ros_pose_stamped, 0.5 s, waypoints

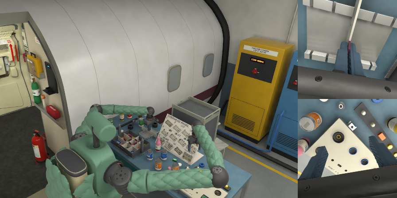R 738 -290 240, 0 0 -100, 87 -49 0, 76. L 866 325 54, 0 0 -100, -100 -1 0, 2. Base. Camera -604 -1103 1447, 63 62 -46, 71 -70 3
right_pose: {position: {x: 0.7376, y: -0.2898, z: 0.2403}, orientation: {x: -0.864, y: -0.504, z: -0.001, w: 0.002}}
right_gripper: {position: 0.0761}
left_pose: {position: {x: 0.8659, y: 0.3246, z: 0.0535}, orientation: {x: -0.710, y: 0.704, z: 0.002, w: 0.000}}
left_gripper: {position: 0.0025}
base: {forward: 0.0000, left: 0.0000, turn_left: 0.000}

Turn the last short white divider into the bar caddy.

right_pose: {position: {x: 0.7379, y: -0.2897, z: 0.2402}, orientation: {x: -0.864, y: -0.504, z: -0.001, w: 0.002}}
left_pose: {position: {x: 0.8650, y: 0.3253, z: 0.0878}, orientation: {x: -0.716, y: 0.698, z: 0.002, w: 0.000}}
left_gripper: {position: 0.0000}
